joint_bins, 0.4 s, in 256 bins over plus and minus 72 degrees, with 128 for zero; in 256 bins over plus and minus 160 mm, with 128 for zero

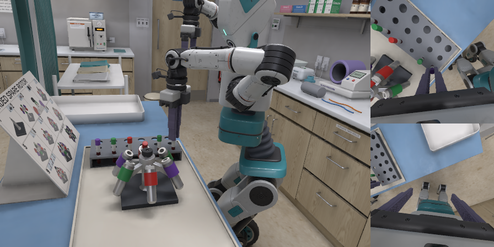R joints 146 1 -96 78 -34 98 -102, 299 57 281, 0 0 -100, 0 -100 0, 128. L joints 34 126 -21 132 124 -83 11, 251 394 99, 0 0 -100, -20 -98 0, 14. Torso joints 261. Base. Camera 13 1221 486, 22 -90 -37, -96 -26 6

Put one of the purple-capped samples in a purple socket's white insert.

128 128 128 128 128 128 128 255 128 130 136 123 135 122 126 1 128 128 128 128
